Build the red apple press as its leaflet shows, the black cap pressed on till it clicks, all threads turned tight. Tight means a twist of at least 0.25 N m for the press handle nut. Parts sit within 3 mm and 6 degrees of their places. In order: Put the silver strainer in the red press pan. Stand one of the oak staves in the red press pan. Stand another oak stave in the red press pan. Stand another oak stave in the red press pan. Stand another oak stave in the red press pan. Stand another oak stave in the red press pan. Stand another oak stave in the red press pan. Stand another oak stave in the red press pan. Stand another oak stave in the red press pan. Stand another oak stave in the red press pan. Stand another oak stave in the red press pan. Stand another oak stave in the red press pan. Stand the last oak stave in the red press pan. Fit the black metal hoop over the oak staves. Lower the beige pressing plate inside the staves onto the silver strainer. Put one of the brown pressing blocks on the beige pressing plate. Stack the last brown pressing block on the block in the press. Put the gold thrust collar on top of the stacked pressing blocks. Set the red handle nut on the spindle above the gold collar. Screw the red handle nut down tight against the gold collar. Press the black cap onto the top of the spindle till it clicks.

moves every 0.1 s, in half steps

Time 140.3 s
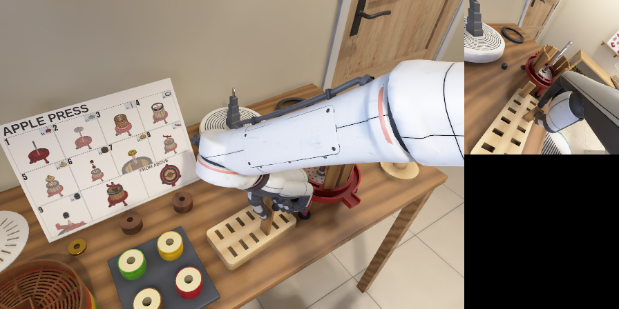C543 R520650362500600499581500559004t521548676i522585678m509562605r486557594l470556584e559526282

hold
hold
Rt500501501i500497500
Rt500504501i500495500
Ri500494500
Rt500506500i500494500
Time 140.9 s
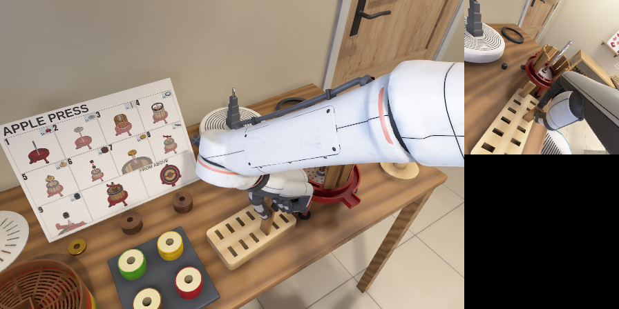C543 R520650362500600499581500559000t521551677i523581679m509562605r486557594l470556584e559526282

Rt500506500i501494500
Rt500502499i500496499
Rt501508497i501492497m500500498r500500498l500500499
Rt502515494i503486494m500499495r500500496l501500496
R502496500t502520493i503483493r500500496
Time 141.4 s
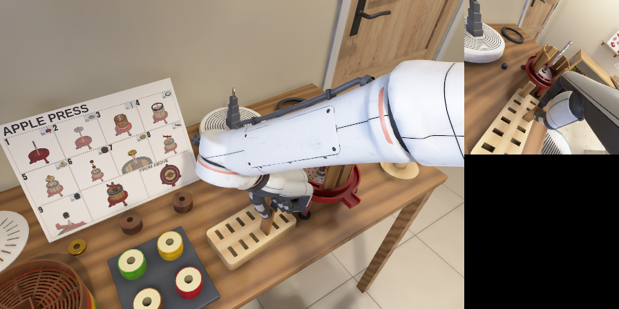C543 R520650362500600499581500559000t521553677i523578678m509561603r486557592l470556583e559526282

R502480500t502518494m500500495r500500496l501501496
R502462499m500500495r500500496l501501496
R506448501500498500500r500500496
R513444505500494500500m500500496r500501496l500501497
R532438522500488500500t502518494m500500496r499501496l500501497
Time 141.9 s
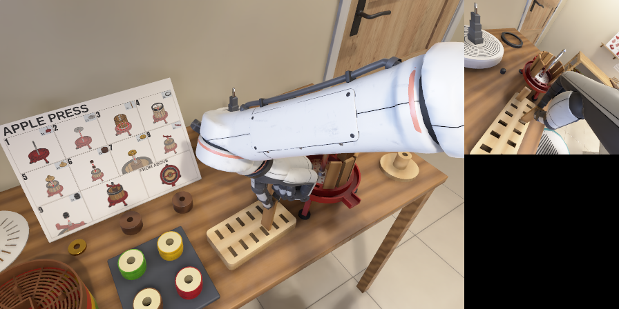C543 R521640363500600500580500560000t521554677i523577678m509561596r486557586l470557577e564523278

R555436536500482500500
R574438549502478500500m500500496r499501496l500501497
R583442558502476499500
R583450558502476499500m500501497r500502498l500501498
R581460557502478499500
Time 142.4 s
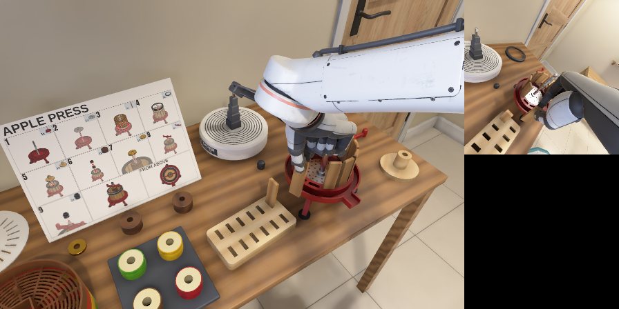C543 R540625376500600500566500575000t521554676i523577678m509562591r486559581l469559573e578518272

R567480545504482499500m500502498r500502499
R548500532504486499500
R525512515
R509514504
R500512498
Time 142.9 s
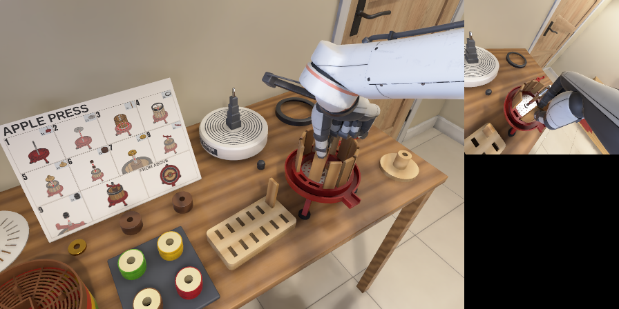C543 R551624384501600501557499582000t521554676i523577678m509564589r486560580l469559572e582518271

R500510498
R500506498
hold
hold
hold
